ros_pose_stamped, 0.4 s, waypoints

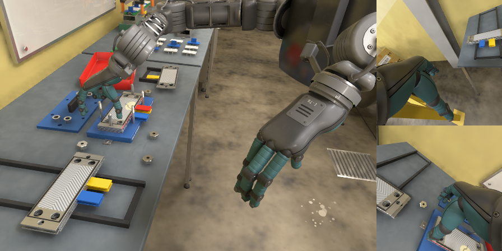R 620 -252 111, 0 -2 -100, 76 -65 1, 85, tips 15 -3 124, 24 97 125, 6 96 125, -10 40 66. L 496 235 229, 0 0 -100, -100 0 0, 96, tips 15 12 123, 21 -106 124, 4 -106 125, -12 -107 122. Base. Camera 792 433 533, -46 -69 -56, -85 53 5
right_pose: {position: {x: 0.6198, y: -0.2515, z: 0.1108}, orientation: {x: 0.907, y: 0.421, z: -0.005, w: 0.007}}
right_gripper: {position: 0.0846}
right_thumb: {thumb_x: 0.0150, thumb_y: -0.0032, thumb_z: 0.1242}
right_index: {index_x: 0.0240, index_y: 0.0966, index_z: 0.1252}
right_middle: {middle_x: 0.0064, middle_y: 0.0964, middle_z: 0.1253}
right_ring: {ring_x: -0.0097, ring_y: 0.0404, ring_z: 0.0657}
left_pose: {position: {x: 0.4963, y: 0.2347, z: 0.2292}, orientation: {x: 0.707, y: -0.707, z: 0.001, w: 0.001}}
left_gripper: {position: 0.0960}
left_thumb: {thumb_x: 0.0151, thumb_y: 0.0120, thumb_z: 0.1231}
left_index: {index_x: 0.0211, index_y: -0.1057, index_z: 0.1242}
left_middle: {middle_x: 0.0040, middle_y: -0.1062, middle_z: 0.1253}
left_ring: {ring_x: -0.0125, ring_y: -0.1069, ring_z: 0.1215}
base: {forward: 0.0000, left: 0.0000, turn_left: 0.000}

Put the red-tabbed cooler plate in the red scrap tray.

right_pose: {position: {x: 0.5204, y: -0.3624, z: 0.0992}, orientation: {x: 0.909, y: 0.417, z: -0.004, w: 0.004}}
right_gripper: {position: 0.0850}
right_thumb: {thumb_x: 0.0152, thumb_y: -0.0032, thumb_z: 0.1242}
right_index: {index_x: 0.0239, index_y: 0.0965, index_z: 0.1252}
right_middle: {middle_x: 0.0063, middle_y: 0.0962, middle_z: 0.1253}
right_ring: {ring_x: -0.0098, ring_y: 0.0404, ring_z: 0.0658}
left_pose: {position: {x: 0.4962, y: 0.2348, z: 0.2291}, orientation: {x: 0.707, y: -0.707, z: 0.000, w: 0.000}}
